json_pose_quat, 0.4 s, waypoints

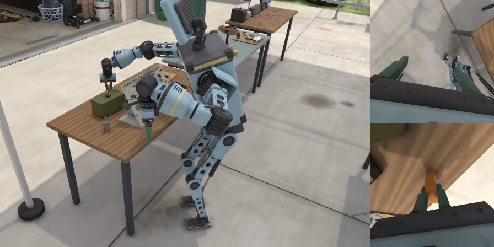R 600 -530 72, 3 -26 -97, 100 8 0, 21. L 380 476 382, 0 0 -100, 0 -100 0, 110. Base. Camera 443 1548 1134, -17 -81 -55, -98 17 5
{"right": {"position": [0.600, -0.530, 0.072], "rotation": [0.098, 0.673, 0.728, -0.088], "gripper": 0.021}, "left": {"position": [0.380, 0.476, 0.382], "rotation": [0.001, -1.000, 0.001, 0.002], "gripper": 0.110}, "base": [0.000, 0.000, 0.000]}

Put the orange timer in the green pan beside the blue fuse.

{"right": {"position": [0.471, -0.578, 0.105], "rotation": [0.097, 0.679, 0.722, -0.091], "gripper": 0.014}}
